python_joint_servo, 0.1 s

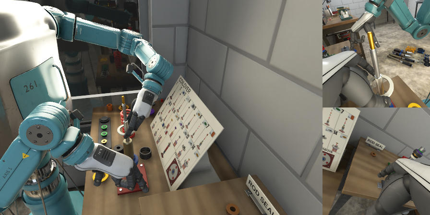R joints 16 17 -5 133 17 -102 23, 439 -220 920, 0 14 -99, 100 -4 0, 72, tips 15 -12 123, 16 105 124, 6 44 74. L joints 78 25 -84 88 114 -60 -16, 402 -19 934, -52 -12 -85, -23 97 0, 34, tips 15 -13 124, 15 -79 125, 7 -45 63. Torso joints 304. Base. Camera 573 -535 1329, -10 85 -51, 99 12 0
right.servo_j([0.286, 0.289, -0.086, 2.329, 0.298, -1.772, 0.402])
right.gripper.move(0.072)
right.move_thumb(0.015, -0.012, 0.123)
right.move_index(0.016, 0.105, 0.124)
right.move_middle(0.006, 0.044, 0.074)
left.servo_j([1.369, 0.436, -1.463, 1.530, 1.987, -1.040, -0.286])
left.gripper.move(0.034)
left.move_thumb(0.015, -0.013, 0.124)
left.move_index(0.015, -0.079, 0.125)
left.move_middle(0.007, -0.045, 0.063)
torso.move(0.304)
base.move(0.000, 0.000, 0.000)

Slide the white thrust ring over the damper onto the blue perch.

right.servo_j([0.289, 0.289, -0.086, 2.330, 0.299, -1.775, 0.402])
right.move_index(0.016, 0.106, 0.124)
left.servo_j([1.304, 0.416, -1.494, 1.468, 1.969, -1.000, -0.366])
left.gripper.move(0.018)
left.move_thumb(0.016, -0.027, 0.123)
left.move_index(0.016, -0.065, 0.123)
left.move_middle(0.007, -0.045, 0.062)
